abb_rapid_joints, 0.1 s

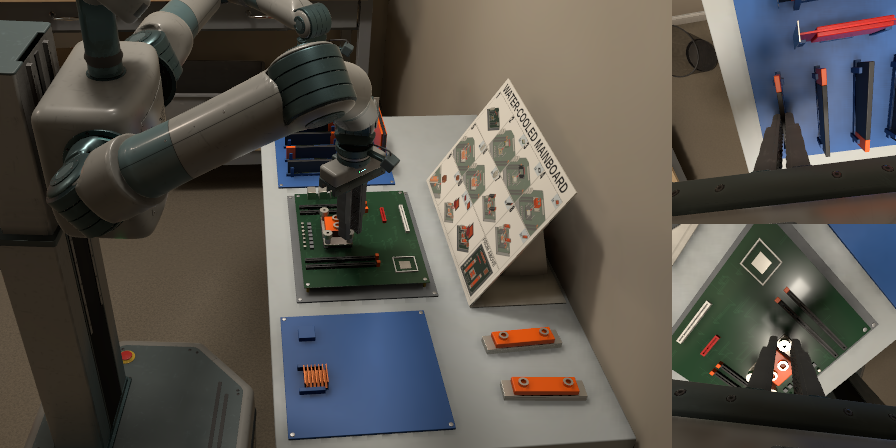R joints 127 11 -129 115 -63 53 130, 500 -34 919, 1 -1 -100, -75 -66 0, 21. L joints 111 82 -108 132 94 -90 56, 406 427 896, 0 0 -100, 11 -99 0, 6. Torso joints 618. Base. Camera 444 -1229 1863, 2 79 -61, 100 0 4
T_ROB_R: MoveAbsJ [127.2,11.5,-128.6,114.6,-62.8,52.6,129.9], vmax, fine, tool0;
T_ROB_R: g_MoveTo 20.7;
T_ROB_L: MoveAbsJ [110.5,81.8,-108.0,131.6,93.7,-89.9,55.8], vmax, fine, tool0;
T_ROB_L: g_MoveTo 5.7;
Set_torso [617.9];
Set_base [0.0,0.0,0.0];

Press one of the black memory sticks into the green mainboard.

T_ROB_R: MoveAbsJ [128.5,12.8,-127.4,114.1,-60.9,54.6,127.9], vmax, fine, tool0;
T_ROB_L: MoveAbsJ [111.4,81.7,-107.1,131.4,95.0,-91.1,55.8], vmax, fine, tool0;
T_ROB_L: g_MoveTo 0.0;
